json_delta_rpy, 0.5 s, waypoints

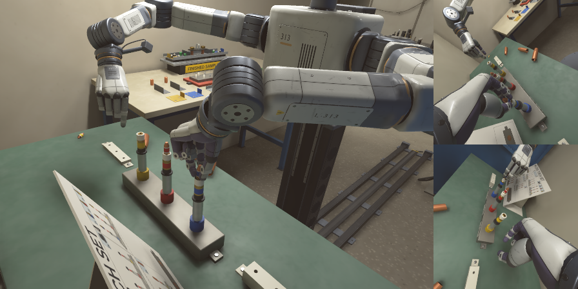R 582 -200 172, 0 -1 -100, 34 94 -1, 12, tips 15 28 124, 15 66 126, 7 43 74, -10 41 66, -22 39 59. L 575 127 184, 1 0 -100, 14 99 0, 2, tips 15 -38 124, 24 -55 126, 6 -55 125, -10 -42 56, -22 -41 51. Base. Camera 879 489 502, -60 -64 -48, -75 66 7

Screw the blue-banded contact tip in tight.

{"right": {"position": {"x": -0.1, "y": -0.3, "z": 0.1}, "rotation": {"roll": 0.1, "pitch": 0.0, "yaw": 0.0}, "thumb": {"thumb_x": 0.0, "thumb_y": 0.1, "thumb_z": 0.0}, "index": {"index_x": 0.6, "index_y": 0.6, "index_z": 0.1}, "middle": {"middle_x": -0.1, "middle_y": 0.1, "middle_z": -0.3}, "little": {"little_x": 0.2, "little_y": 0.0, "little_z": 0.1}}, "left": {"position": {"x": 1.1, "y": -1.7, "z": 1.0}, "rotation": {"roll": 0.0, "pitch": 0.3, "yaw": -40.6}, "grip": 0.00, "thumb": {"thumb_x": 1.3, "thumb_y": -12.3, "thumb_z": -4.7}, "index": {"index_x": -1.7, "index_y": 7.0, "index_z": -2.6}, "middle": {"middle_x": 0.0, "middle_y": 5.7, "middle_z": -2.7}, "ring": {"ring_x": -0.2, "ring_y": -0.2, "ring_z": -0.4}, "little": {"little_x": 0.5, "little_y": 0.0, "little_z": 0.0}}, "base": {"forward": -0.1, "left": 0.0, "turn_left": 0.0}}
